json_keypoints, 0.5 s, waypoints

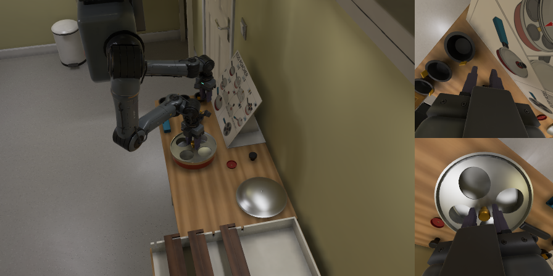R 272 -42 72, 0 -1 -100, -63 77 0, 38. L 398 276 69, 0 0 -100, 64 -77 0, 30. Base. Camera 65 -1380 1428, 14 70 -70, 98 -21 -1
{"right": {"points": [272.1, -41.6, 192.2, 290.5, -64.5, 72.3, 253.9, -19.9, 72.1]}, "left": {"points": [397.8, 275.2, 189.0, 413.7, 256.3, 68.9, 381.8, 294.9, 69.1]}, "base": [0.0, 0.0, 0.000]}

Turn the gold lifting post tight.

{"right": {"points": [271.5, -42.3, 194.7, 299.6, -34.4, 74.8, 244.0, -49.9, 74.6]}, "left": {"points": [397.7, 275.5, 188.8, 413.6, 256.7, 68.8, 381.7, 295.3, 68.9]}, "base": [-0.1, -0.2, 0.000]}
